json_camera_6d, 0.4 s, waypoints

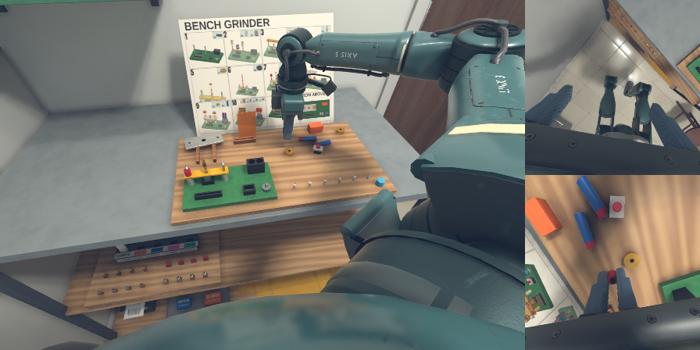R 66 -113 637, -1 70 72, 2 72 -70, 13. L -360 22 120, 0 70 72, 76 -46 45, 110. Base. Head -40 46. Camera 441, 0 -70 -72
{"right": {"position": [0.066, -0.113, 0.637], "rotation": [1.000, -0.012, 0.020, 0.022, 0.716, -0.697], "gripper": 0.013}, "left": {"position": [-0.360, 0.022, 0.120], "rotation": [-0.646, -0.548, 0.532, 0.764, -0.464, 0.449], "gripper": 0.110}, "base": [0.000, 0.000, 0.000], "head": [-0.702, 0.800]}

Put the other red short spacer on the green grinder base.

{"right": {"position": [-0.045, -0.079, 0.530], "rotation": [0.991, -0.097, 0.091, 0.133, 0.709, -0.692], "gripper": 0.009}, "left": {"position": [-0.361, 0.022, 0.120], "rotation": [-0.646, -0.548, 0.532, 0.764, -0.464, 0.448], "gripper": 0.110}, "base": [0.000, 0.000, 0.000], "head": [-0.702, 0.800]}
